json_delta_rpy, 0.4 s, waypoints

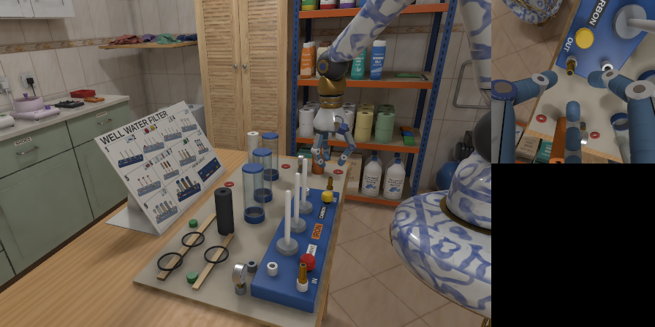R 390 -130 959, -5 0 -100, 100 -8 -5, 40, tips 0 -29 147, 24 14 146, -24 14 147. Base. Camera 304 675 1308, 35 -84 -41, -93 -37 -4

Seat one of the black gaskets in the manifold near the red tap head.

{"arm": {"position": {"x": 39.0, "y": 55.7, "z": 68.1}, "rotation": {"roll": -7.2, "pitch": 2.7, "yaw": 20.3}, "grip": 0.54, "thumb": {"thumb_x": 0.0, "thumb_y": -18.0, "thumb_z": 0.0}, "index": {"index_x": 17.0, "index_y": 9.0, "index_z": 0.0}, "middle": {"middle_x": -17.0, "middle_y": 10.0, "middle_z": 0.0}}, "base": {"forward": 0.1, "left": 0.1, "turn_left": 0.0}}
